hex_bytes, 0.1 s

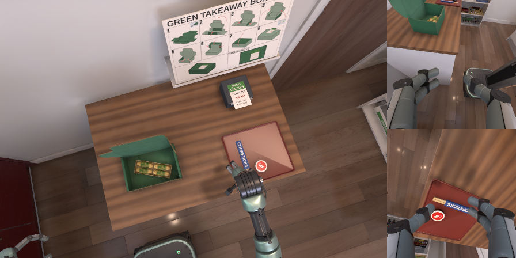R 183 1033 36, 7 98 16, -70 -6 71, 63, tips 0 -41 146, 12 39 147, -12 40 147. L -539 995 -229, 69 69 24, 35 -3 -93, 46, tips 0 32 146, 12 -31 147, -12 -31 147. Base. Camera 1147, 0 98 21, 100 0 0

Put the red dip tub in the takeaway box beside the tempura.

74775082F8167D2785806800800800800800800800800800805802802800800800A3D800800800800800800800800800800800800
